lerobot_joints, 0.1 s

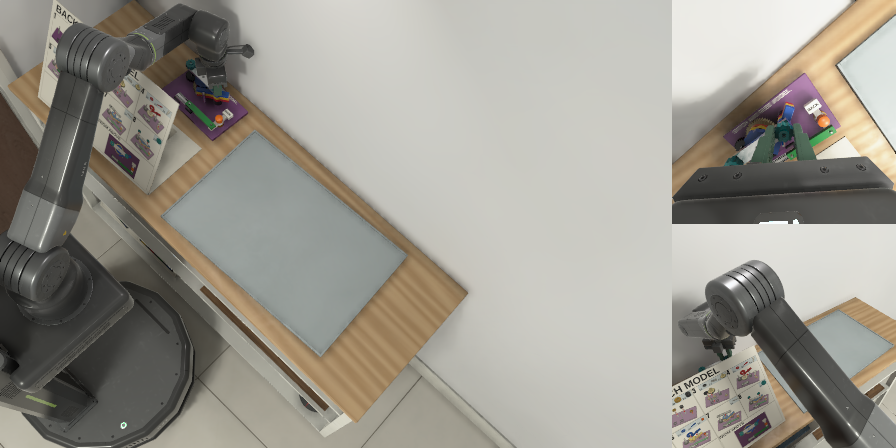R joints -19 61 56 0 62 53, 697 150 939, 0 0 -100, -56 -83 0, 26. Torso joints 539. Base. Camera 96 -619 2376, 35 18 -92, 67 -73 11
{"j1.pos": -18.9, "j2.pos": 60.7, "j3.pos": 56.5, "j4.pos": 0.2, "j5.pos": 62.5, "j6.pos": 52.8, "grip.pos": 23, "t1.pos": 539.0, "forward.pos": 0.0, "left.pos": 0.0, "turn_left.pos": 0.0}

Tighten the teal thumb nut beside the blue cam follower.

{"j1.pos": -19.0, "j2.pos": 60.6, "j3.pos": 56.7, "j4.pos": 0.1, "j5.pos": 62.4, "j6.pos": 78.0, "grip.pos": 0, "t1.pos": 539.0, "forward.pos": 0.0, "left.pos": 0.1, "turn_left.pos": 0.0}
